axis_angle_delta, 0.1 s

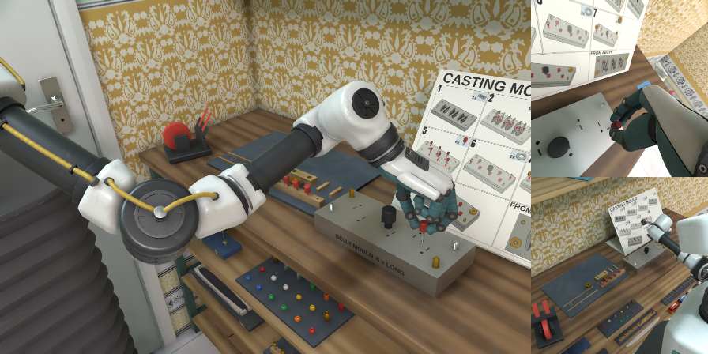R 459 -649 107, 2 -3 -100, 35 -94 3, 7, tips 15 35 124, 24 57 126, 6 58 125, -10 41 60, -22 40 54. Base. Camera -99 -854 522, 63 61 -48, 65 -75 -10

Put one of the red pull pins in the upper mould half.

position: 0.1 -0.1 -1.2; rotation: -0.96 0.24 0.15 0.5; gripper: 0.0; thumb: 0.1 0.4 -0.1; index: 0.0 -0.2 -0.1; middle: 0.0 -0.1 0.0; ring: 0.0 0.0 0.0; little: 0.0 0.0 0.0
base: 0.0 0.0 0.0
